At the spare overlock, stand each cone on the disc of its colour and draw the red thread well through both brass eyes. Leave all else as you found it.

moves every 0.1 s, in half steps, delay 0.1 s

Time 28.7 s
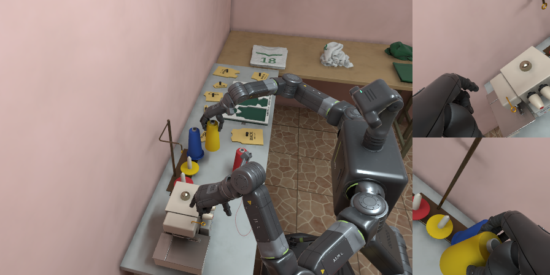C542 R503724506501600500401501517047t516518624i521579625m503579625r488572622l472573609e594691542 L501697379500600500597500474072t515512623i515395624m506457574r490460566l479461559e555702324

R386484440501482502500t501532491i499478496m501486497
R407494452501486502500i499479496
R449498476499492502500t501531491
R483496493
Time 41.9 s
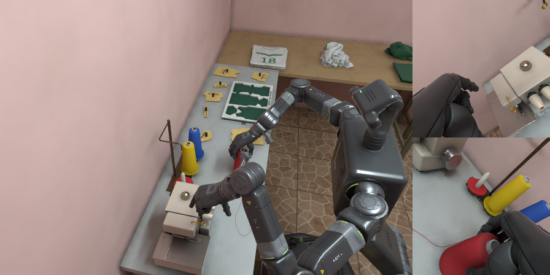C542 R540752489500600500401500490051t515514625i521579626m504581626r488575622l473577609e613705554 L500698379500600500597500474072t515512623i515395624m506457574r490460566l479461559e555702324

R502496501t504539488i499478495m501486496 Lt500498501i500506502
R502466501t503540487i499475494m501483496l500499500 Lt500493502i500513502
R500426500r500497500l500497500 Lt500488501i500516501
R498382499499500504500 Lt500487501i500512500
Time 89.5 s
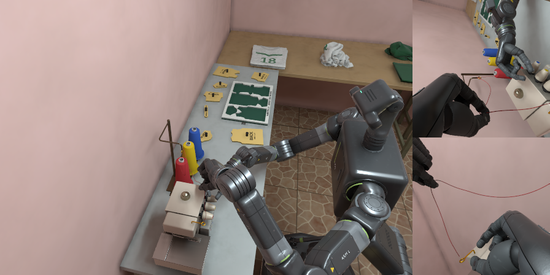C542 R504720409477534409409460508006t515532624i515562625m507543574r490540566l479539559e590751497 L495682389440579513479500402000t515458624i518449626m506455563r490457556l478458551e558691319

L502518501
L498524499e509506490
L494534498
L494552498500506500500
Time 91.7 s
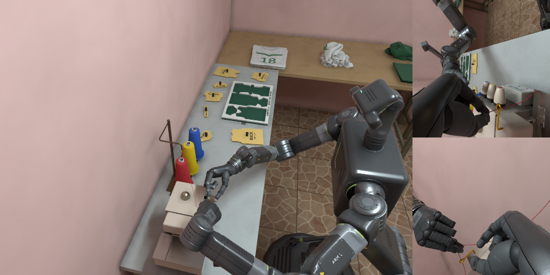C542 R504719409477534409409460508006t515532624i515562625m507543574r490540566l479539559e590751497 L494723386460579547424500435000t515458624i518449626m506455563r490457556l478458551e558707321

Lt500499499i499501499m500501504r500502503l501501503
Lt500507500i498492500m500502508r500501505l501502507
Lt500510500i498488500m500500507r500502505l500502505
Lm500500504r500501504l500501503
Lm500500502l500500502
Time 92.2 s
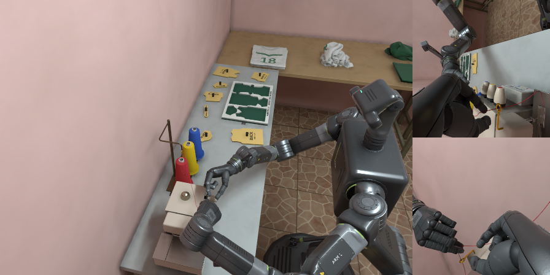C542 R504719409477534409409460508006t515532624i515562625m507543574r490540566l479539559e590751497 L494723386460579547424500435001t515465624i516441625m506456570r490459561l478460556e558707321

Lm500500502r500500502
Lm500500502r500500502
R514496508t500497500i500503500 L509494498t500503500i499498500m500500502l500500502
R535494522 L522484489i500498500m500500502r500500502
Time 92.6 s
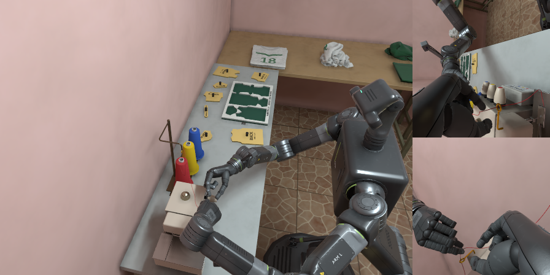C542 R505719409477534409409460508006t515532624i515562625m507543574r490540566l479539559e590751497 L494723386460579547424500435007t515469624i515437625m506456573r490459564l478460558e558707321

R560492537t500494500i500506500 L535464476t500505500i500495500
R581488547t500494500i499505500 L544438460t500506500i500494500r500500502
R584486548i499505500 L545422450
R575488543t500495500i499505500 L539422448t501506500i500494500
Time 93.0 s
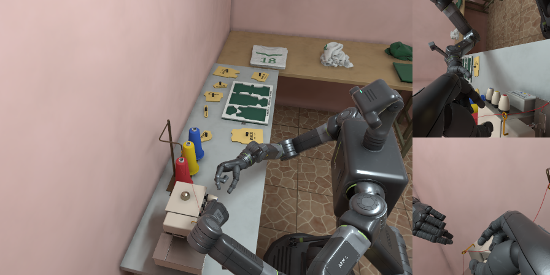C542 R517718416477534409409460508015t515525624i515568625m507544574r490540566l479539559e597755502 L500715380460579547424500435015t515474624i515432625m506456574r490459566l478460560e561705316

R555492534i500504500 L529440460i500496500
R530496519 L515466481t500503500
hold
L501498502
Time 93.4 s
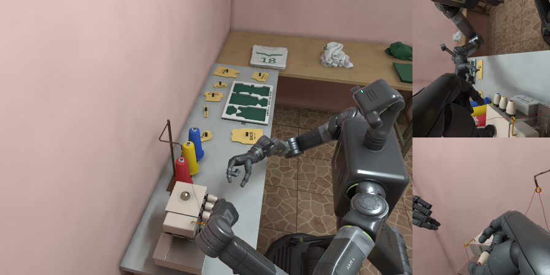C542 R526717422477534409409460508021t515522624i515572625m507544574r490540566l479539559e604758509 L505705374460579547424500435022t515479624i515427625m506456574r490459566l478460560e565701313

hold
hold
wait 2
L503496505
hold
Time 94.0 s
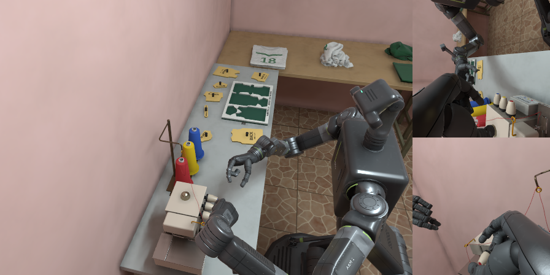C542 R526717422477534409409460508021t515522624i515572625m507544574r490540566l479539559e604758509 L505705374460579547424500435022t515479624i515427625m506456574r490459566l478460560e565701313

hold
hold
hold
hold
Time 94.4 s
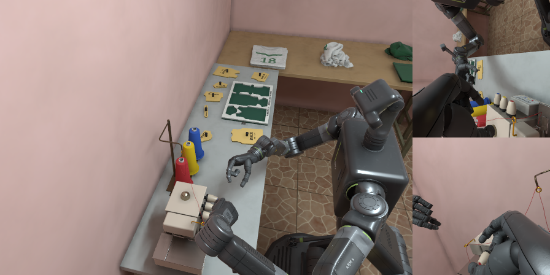C542 R526717422477534409409460508021t515522624i515572625m507544574r490540566l479539559e604758509 L505705374460579547424500435022t515479624i515427625m506456574r490459566l478460560e564701313

hold
hold
hold
hold
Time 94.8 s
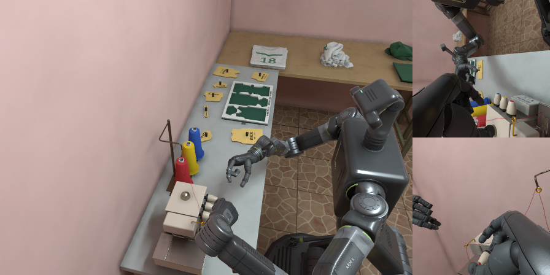C542 R526717422477534409409460508021t515522624i515572625m507544574r490540566l479539559e604758509 L505705374460579547424500435022t515479624i515427625m506456574r490459566l478460560e564701313

done
